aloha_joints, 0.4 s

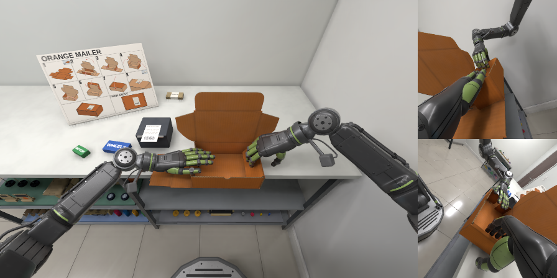R joints 44 52 -42 106 93 -76 -51, 430 -184 862, 9 2 -100, 1 100 3, 60, tips 15 10 125, 21 84 125, 4 84 125, -13 85 122, -27 87 110. L joints 24 39 -37 99 104 -55 -57, 412 62 806, -2 -53 -84, -22 83 -52, 28, tips 51 -105 74, 27 -143 97, 4 -153 102, -17 -145 97, -39 -122 85. Torso joints 368. Base. Head 0 47. Camera 99 0 1337, 68 0 -73, 0 -100 0
[0.417, 0.676, -0.640, 1.734, 1.806, -0.952, -1.002, 0.29, 0.051, -0.105, 0.074, 0.027, -0.143, 0.097, 0.004, -0.153, 0.102, -0.017, -0.145, 0.097, -0.039, -0.122, 0.085, 0.773, 0.907, -0.740, 1.853, 1.616, -1.322, -0.896, 0.62, 0.015, 0.010, 0.125, 0.021, 0.084, 0.125, 0.004, 0.084, 0.125, -0.013, 0.085, 0.122, -0.027, 0.087, 0.110, 0.368, 0.000, 0.000, 0.000, 0.000, 0.819]

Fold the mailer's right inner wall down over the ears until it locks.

[0.420, 0.672, -0.659, 1.713, 1.793, -0.964, -0.984, 0.30, 0.051, -0.104, 0.075, 0.027, -0.143, 0.097, 0.004, -0.153, 0.102, -0.018, -0.145, 0.098, -0.040, -0.113, 0.094, 0.733, 0.887, -0.749, 1.830, 1.643, -1.308, -0.902, 0.55, 0.015, 0.017, 0.125, 0.021, 0.085, 0.125, 0.004, 0.083, 0.125, -0.013, 0.076, 0.122, -0.027, 0.080, 0.110, 0.368, 0.000, 0.000, 0.000, 0.000, 0.819]
